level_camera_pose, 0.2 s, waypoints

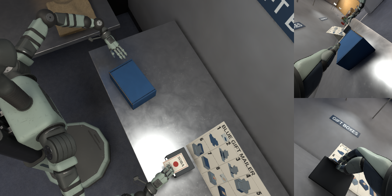R 154 1221 128, 58 48 66, 46 -86 21, 3, tips 13 33 105, 18 47 105, 3 50 105, -11 51 102. L -146 1202 790, 21 95 -21, -68 30 67, 23, tips 47 -87 62, 22 -121 81, 4 -126 89, -15 -121 82. Base. Camera 2097, 4 92 39, 100 -4 0
R538805282558548566546414521003t500500500i500500500m500500500r500500500 L463800447521595479432530567023t500500500i500500500m500500500r500500500 B500500500

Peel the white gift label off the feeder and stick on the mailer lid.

R538805282558548566547414521000t501507497i499491497m500498499r500499500 L463800447521595479432530567024t500500499m500497496r500501501
